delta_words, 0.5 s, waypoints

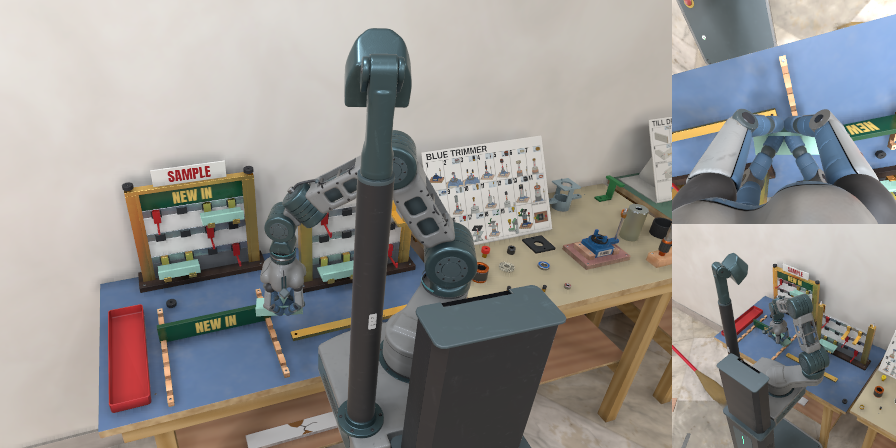R -113 940 1045, -2 100 4, -77 -4 63, 9, tips 0 -13 156, 13 0 157, 0 14 156, -14 0 157. Base. Camera 1096, 1 55 83, 100 -2 0

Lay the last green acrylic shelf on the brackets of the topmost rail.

R right 148 up 87 away 110 tipaway 2 ccw 9 close 9t500512494i480500488m500479488r521500487 B500500500
